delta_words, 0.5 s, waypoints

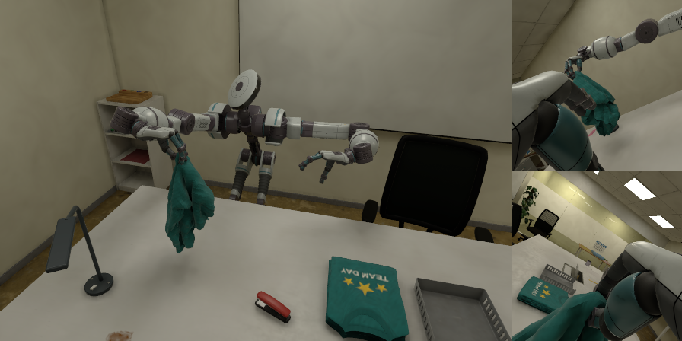R -277 530 1032, 49 85 -19, 79 -52 -32, 1, tips 24 50 151, 28 72 155, 6 71 155. L 280 716 1266, -63 76 -15, 75 65 16, 119, tips 22 14 152, 30 -130 154, 6 -130 154. Base. Camera 1051, 1 49 87, 100 -1 0

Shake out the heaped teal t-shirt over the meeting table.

R up 1 tipaway 0 close 1t501526489i500477490m500488494 L right 1 away 1 tipaway 0 B500500500
